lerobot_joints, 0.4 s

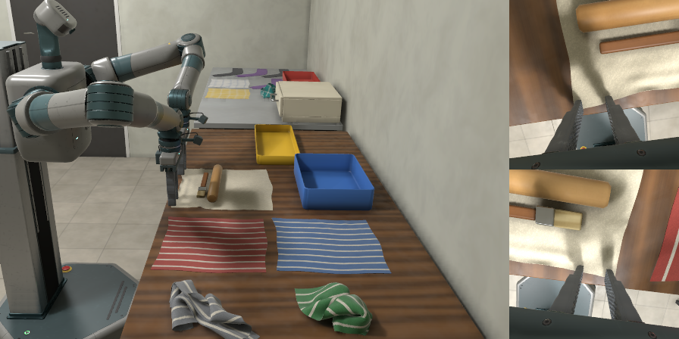R joints 113 44 -122 130 -87 68 81, 466 -216 13, 1 0 -100, -1 -100 0, 38. L joints 109 19 -114 122 -83 66 97, 462 38 13, 0 0 -100, -1 -100 0, 40. Torso joints 570. Base. Camera 689 -1604 676, 2 93 -37, 100 -1 2
{"right_j1.pos": 112.9, "right_j2.pos": 44.3, "right_j3.pos": -121.6, "right_j4.pos": 130.0, "right_j5.pos": -87.4, "right_j6.pos": 68.2, "right_j7.pos": 81.3, "right_grip.pos": 30, "left_j1.pos": 108.6, "left_j2.pos": 18.8, "left_j3.pos": -113.7, "left_j4.pos": 121.5, "left_j5.pos": -83.3, "left_j6.pos": 66.3, "left_j7.pos": 97.2, "left_grip.pos": 31, "t1.pos": 570.0, "forward.pos": 0.0, "left.pos": 0.0, "turn_left.pos": 0.0}

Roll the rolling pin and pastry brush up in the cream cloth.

{"right_j1.pos": 112.5, "right_j2.pos": 43.6, "right_j3.pos": -121.4, "right_j4.pos": 129.6, "right_j5.pos": -87.2, "right_j6.pos": 68.0, "right_j7.pos": 81.5, "right_grip.pos": 25, "left_j1.pos": 108.4, "left_j2.pos": 18.4, "left_j3.pos": -113.7, "left_j4.pos": 121.2, "left_j5.pos": -83.3, "left_j6.pos": 66.3, "left_j7.pos": 97.4, "left_grip.pos": 27, "t1.pos": 569.6, "forward.pos": -0.1, "left.pos": 0.0, "turn_left.pos": 0.0}
